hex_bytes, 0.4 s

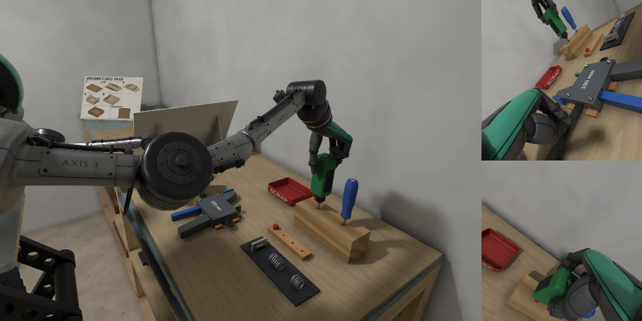R 214 296 648, 0 100 0, 84 0 55, 52, tips 15 13 124, 24 81 126, 7 80 126, -10 40 66, -22 39 59. L -135 465 817, 27 96 -2, -96 27 9, 0, tips 15 -48 122, 24 -51 126, 5 -48 124, -10 -43 56, -22 -42 51. Base. Camera 508, 0 40 92, 100 0 0

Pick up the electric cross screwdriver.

800800800800800800BFE8007ED8028017A88018007D97F7800800800800800800800800800800800800FFF800800800800800800800800800800800800800800800800800800
